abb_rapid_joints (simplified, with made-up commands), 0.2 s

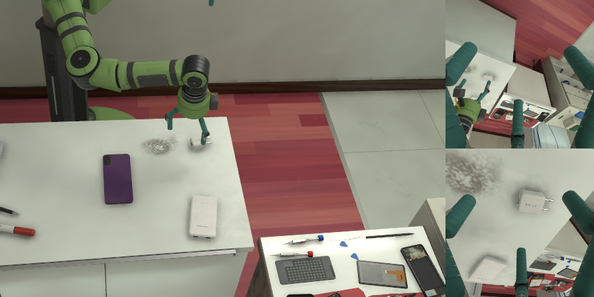R joints 73 46 -57 74 -103 104 -158, 553 -315 71, 0 9 -100, -2 100 9, 102. L joints 122 5 -86 77 -60 102 -103, 411 -46 290, 0 0 -100, 0 100 0, 102. Torso joints 777. Camera 978 -1334 1323, -20 61 -77, 89 44 13
T_ROB_R: MoveAbsJ [72.7,45.7,-56.7,74.0,-103.1,104.0,-157.8], v10, fine, tool0;
T_ROB_R: g_MoveTo 101.9;
T_ROB_L: MoveAbsJ [121.7,4.8,-85.9,77.5,-60.0,102.5,-102.8], v10, fine, tool0;
T_ROB_L: g_MoveTo 102.0;
Set_torso [776.7];

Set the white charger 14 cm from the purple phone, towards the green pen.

T_ROB_R: MoveAbsJ [75.4,40.9,-59.6,71.1,-107.0,105.0,-158.3], v100, fine, tool0;
T_ROB_R: g_MoveTo 102.0;
